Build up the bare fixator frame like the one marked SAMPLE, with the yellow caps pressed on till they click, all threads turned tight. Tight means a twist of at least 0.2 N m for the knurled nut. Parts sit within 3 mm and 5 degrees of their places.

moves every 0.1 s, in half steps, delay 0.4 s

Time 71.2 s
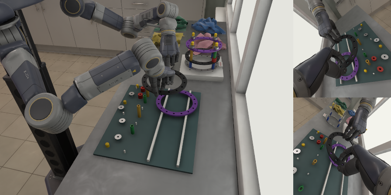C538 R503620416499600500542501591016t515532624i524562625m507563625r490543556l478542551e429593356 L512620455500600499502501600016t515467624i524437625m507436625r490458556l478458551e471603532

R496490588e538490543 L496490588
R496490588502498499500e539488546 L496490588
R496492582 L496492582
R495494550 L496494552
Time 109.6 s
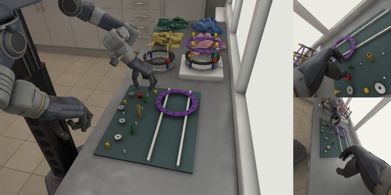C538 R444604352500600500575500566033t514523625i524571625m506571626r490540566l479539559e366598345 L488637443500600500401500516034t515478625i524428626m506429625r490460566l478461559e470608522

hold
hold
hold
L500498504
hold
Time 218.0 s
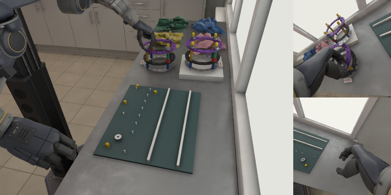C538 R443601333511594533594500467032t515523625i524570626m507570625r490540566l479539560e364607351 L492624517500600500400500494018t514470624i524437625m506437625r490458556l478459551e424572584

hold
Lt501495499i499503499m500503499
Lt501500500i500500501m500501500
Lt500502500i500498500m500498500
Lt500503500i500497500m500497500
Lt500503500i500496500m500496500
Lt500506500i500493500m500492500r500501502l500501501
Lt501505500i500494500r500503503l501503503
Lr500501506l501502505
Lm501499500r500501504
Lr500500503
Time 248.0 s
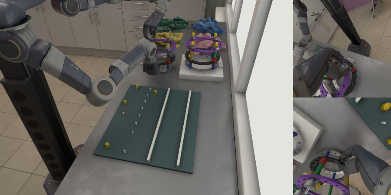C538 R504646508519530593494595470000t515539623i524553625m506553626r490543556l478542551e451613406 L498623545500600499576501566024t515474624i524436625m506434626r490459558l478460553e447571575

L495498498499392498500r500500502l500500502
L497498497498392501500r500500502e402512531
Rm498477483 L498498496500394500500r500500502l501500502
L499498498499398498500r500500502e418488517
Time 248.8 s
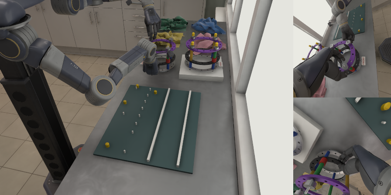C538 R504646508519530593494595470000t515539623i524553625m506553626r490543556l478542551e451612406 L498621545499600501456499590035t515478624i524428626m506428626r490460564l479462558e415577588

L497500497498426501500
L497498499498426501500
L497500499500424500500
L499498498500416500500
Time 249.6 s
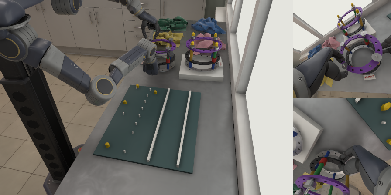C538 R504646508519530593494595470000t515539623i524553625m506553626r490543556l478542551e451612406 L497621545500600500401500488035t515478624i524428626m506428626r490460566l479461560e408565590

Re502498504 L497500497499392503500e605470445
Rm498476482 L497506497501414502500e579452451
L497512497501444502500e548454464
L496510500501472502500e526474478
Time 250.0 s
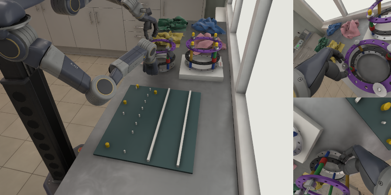C538 R504646508519530593494595470000t515539623i524553625m506553626r490543556l478542551e451612406 L498621545501600500434500424035t515478624i524428626m506428626r490460566l479461560e429566585

L497502499500490500500
hold
hold
Lt500495500i500506500m500506500
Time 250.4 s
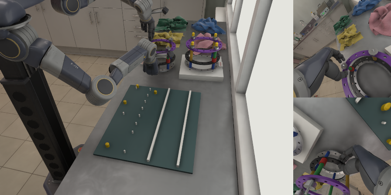C538 R504646508519530593494595470000t515539623i524553625m506552626r490543556l478542551e451612406 L498623545500600500492500400035t515478624i524428626m506428626r490460566l479461560e445558576

hold
Lt500495500i500506500m500506500
Lt500496500i500506500m500506500
Lt500496500i500506500m500506500
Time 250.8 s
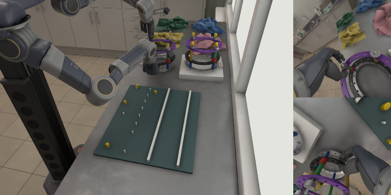C538 R504646508519530593494595470000t515539623i524553625m506553626r490543556l478542551e451612406 L498624545500600500496500400035t515478624i524429626m506428626r490460566l479461560e446557575

Lt500496500i500506500m500503500
Lt500499500i499502499m500502499
Lt500494498i499503498m500504498r500500498l500500499
L498498496500516500500t501493498i499503498r500500497l500500497e494484502
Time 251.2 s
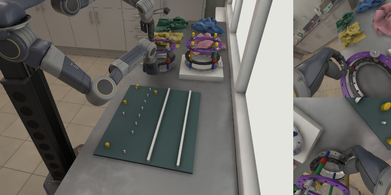C538 R504646508519530593494595470000t515539623i524553625m506553626r490543556l478542551e451612406 L498624545500600500496500400021t515472624i524436626m506436626r490460566l479461560e446557575

L497498499500558500500t501492498i499505499m500505498e465468519
Rt501526488i497490496m498475481 L497498499500592500500r500500497l501500497
L497498499500604500500r500500497l501499498e414474543
L497498499500606500500t499493499l501499498
L497498497500606500500r500499498l500500498e397486535
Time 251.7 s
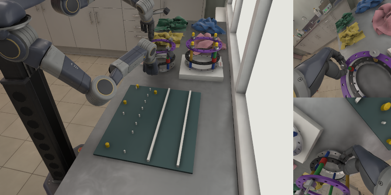C538 R504646508519530593494595470000t515539623i524553625m506553626r490543556l478542551e451612406 L498624545500600500491500400019t515471624i524438625m506437626r490460564l479461558e445556575

L497498497499600498500
L495498498499586498500r500499498l500499498e424490515
L495500498499574498500
L497500499500568500500
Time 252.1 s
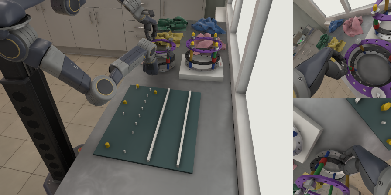C538 R504646508519530593494595470000t515539623i524554625m506553626r490543556l478542551e451612406 L498624545499600500426499433019t516471624i524438626m506438625r490460561l479460555e428550584

L498498501500562500500
L500498500499560498500
L500498500499560498500e487576514
L498498501500564500500
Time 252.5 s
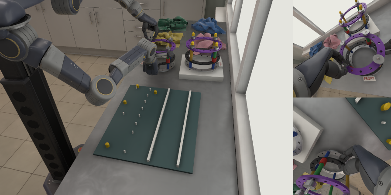C538 R504646508519530593494595470000t515539623i524554625m506553626r490543556l478542551e451612406 L497624545500600500400500494018t516471625i524438626m506438626r490459559l479459553e411547588

L498500501500570500500
L499500498502578499500t498493498m500503499r500499499
L497498497502588499500
L497498497500600500500e576538485
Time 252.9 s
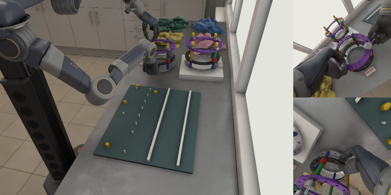C538 R504646508519530593494595470000t515539623i524553625m506552626r490543556l478542551e451612406 L498624545500600500408500539019t516472625i524438626m506438626r490459559l479459553e406554590

L499500498500606500500
L499500498502606499500e602504470
L498498496502606499500
L498498496503608501500e602484453
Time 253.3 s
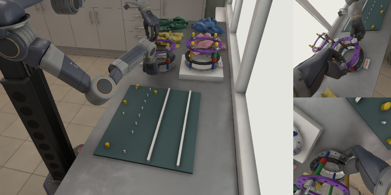C538 R504646508519530593494595470000t515539623i524553625m506552626r490543556l478542551e451612406 L498624545500600500444500583019t515472625i524438626m506438626r490458558l479459553e411570590

L498500496503608501500
L497498497502602499500e585460449
L497498497502566499500
hold
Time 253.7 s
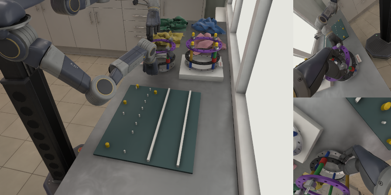C538 R504646508519530593494595470000t515539623i524553625m506552626r490543556l478542551e451612406 L498624545501600499521501598019t515472625i524438626m506438626r490458558l479459553e432572583

L497498499503506501500
hold
hold
L499498498
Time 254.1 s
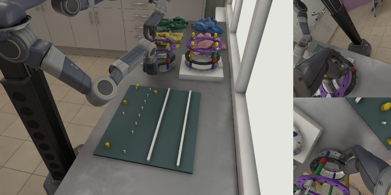C538 R504646508519530593494595470000t515539623i524553625m506552626r490543556l478542551e451613406 L498624545500600499578501563019t515472625i524439626m506438626r490458558l479459553e447566574

hold
Re500498504 Le501518497
Li500503499e503530497
Lt499496499i500502499m500501499e500528496
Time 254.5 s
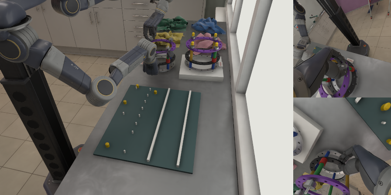C538 R504646508519530593494595470000t515539623i524553625m506552626r490543556l478542551e451613406 L498624545500600499579501561019t515472625i524439626m506438626r490458558l479459553e448566574

L497498497502498499500t500501500i500499500m500499500
L497496497502494499500t500502500i499498500m500499500
L497492497500490500500t500503500i499497500m500497500
L497488499500482500500t500504500i500496500m500496500
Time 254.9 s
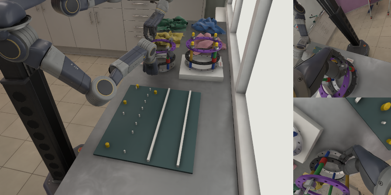C538 R504646508519530593494595470000t515539623i524553625m506552626r490543556l478542551e451613406 L498624545500600500579501561019t515472625i524439626m506438626r490458558l479459553e448569574

L497486499500472500500t500507500i500491500m500491500r500500502l500500502
L497488499499446498500t500504500m500493500l500501504
L497494499499416498500t500501500i500495500r500503504
L496498500500398500500r500503504e417524544
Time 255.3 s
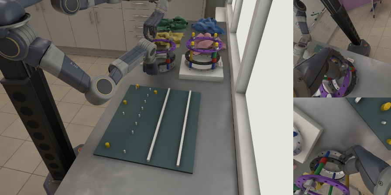C538 R504646508519530593494595470000t515539623i524553625m506552626r490543556l478542551e451612406 L498623545500600500575500566024t515475625i523436626m506435626r490458558l479459553e447571574

L495498498500394500500l500500502
L497496497500394500500r500500502e402514535
L499496498499392498500r500500502l500500502
L497498499499394498500e411494520
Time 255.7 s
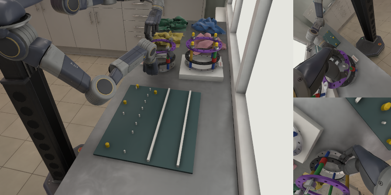C538 R504646508519530593494595470000t515539623i524553625m506552626r490543556l478542551e451612406 L498621545500600500535500594036t515479625i524428626m506428626r490460561l478460556e438574580

L497500497500400500500r500499502l501501502
L497500497500408500500e444466511
L498498496499416498500
L498498496497422499500
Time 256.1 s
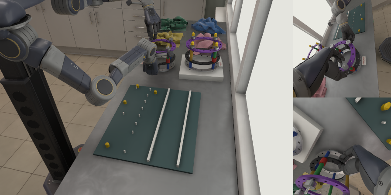C538 R504646508519530593494595470000t515539623i524553625m506552626r490543556l478542551e451612406 L498621545500600501456500590036t515478625i524428626m506428626r490461564l478460558e417577588

L497500497497426499500
L497500497500426500500
L498498496500426500500
L499498498500420500500
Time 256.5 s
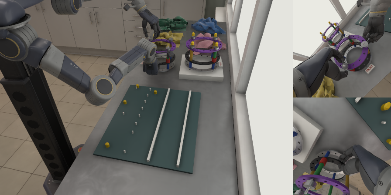C538 R504646508519530593494595470000t515539623i524553625m506552626r490543556l478542551e451612406 L498621545500600501409500542036t515478625i524428626m506428626r490460566l479461560e405570590

L499498498500412500500
L499498498500406500500e596504481
L500498500500398500500
L500498500500392500500e615508458
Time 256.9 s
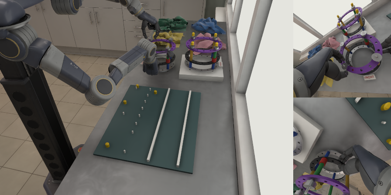C538 R504646508519530593494595470000t515539623i524553625m506552626r490543556l478542551e451612406 L497622545500600500401500487036t515478625i524428626m506428626r490460566l479461560e407565590

Re502496504 L498500496501392502500e613484448
L497502497501402502500e596454444
L497508497501430502500e564448456
L496512500501458502500e536466472
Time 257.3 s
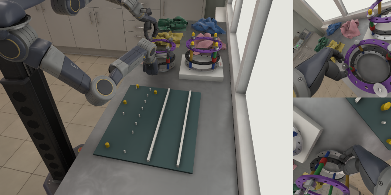C538 R504646508519530593494595470000t515539623i524553625m506552626r490543556l478542551e451613406 L498621545501600499435500424036t515478625i524428626m506428626r490460566l479461560e426566586

L496506500500480500500e516486487
L497500499
hold
hold
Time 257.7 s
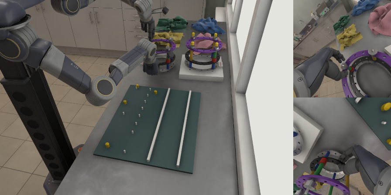C538 R504646508519530593494595470000t515539623i524553625m506552626r490543556l478542551e451612406 L498623545500600500491500400036t515478625i524428626m506428626r490460566l479461560e444559576

Lt500494500i500506500m500506500
hold
Lt500494500i500507500m500506500
Lt500495500i500507500m500506500
Lt500495500i500507500m500506500
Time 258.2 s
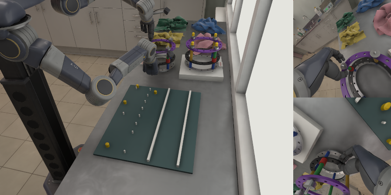C538 R504646508519530593494595470000t515539623i524553625m506552626r490543556l478542551e451612406 L498624545500600500496500400036t515478625i524428626m506428626r490460566l479461560e446557575

Lt500500499i500507499m500506499
Lt500495499i500503499m500502499l500500499
Lt501491497i499503498m500503498r500500497l500500497
L498498496500518500500m500502498e493484503
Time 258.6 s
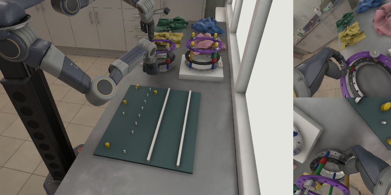C538 R504646508519530593494595470000t515539623i524553625m506552626r490543556l478542551e451612406 L498624545500600500496500400022t515472625i524436626m506435626r490460566l479461560e446557575

L497498497500558500500t501490498i499504499m500504499r500500497e465468519
L497498499500590500500t501492498r500500497l500500498
L497498499500604500500t500493499m500504499l500500498e416474542
L497498499500606500500r500500497l500499498
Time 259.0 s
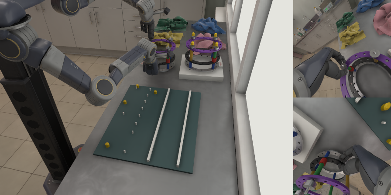C538 R504646508519530593494595470000t515539623i524553625m506552626r490543556l478542551e451612406 L498624545500600500495500400019t515472624i524438626m506437626r491460564l479461558e446557575

L497498499500606500500e393488539
L497498499499600498500t498492498r499499498l500499498e401490527
L497498497499586498500
L497500499499574498500e447490507
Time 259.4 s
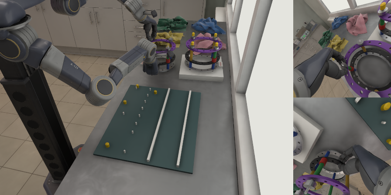C538 R504646508519530593494595470000t515539623i524553625m506552626r490543556l478542551e451612406 L498624545499600500433499426019t516471625i524438626m506437626r491460561l479461555e433551581

L497500499500568500500r500498499
L498498501500564500500
L500498500499560498500
L500498500499558498500e487576514
